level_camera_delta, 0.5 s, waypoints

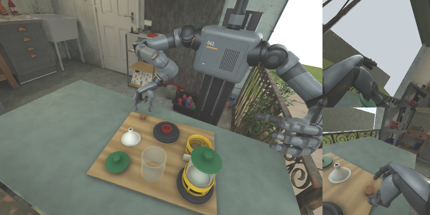R -47 428 558, 0 91 -42, -99 6 13, 31, tips 17 14 124, 26 78 125, 6 44 75, -13 40 67. L 282 214 259, -95 1 31, 29 39 87, 96, tips 17 13 122, 29 -106 124, 6 -107 125, -18 -107 121. Camera 1286, 6 60 80, 100 -9 0

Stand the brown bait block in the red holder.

R500519492499501499499t500501500i500498500m500500499r500500500 L500500500
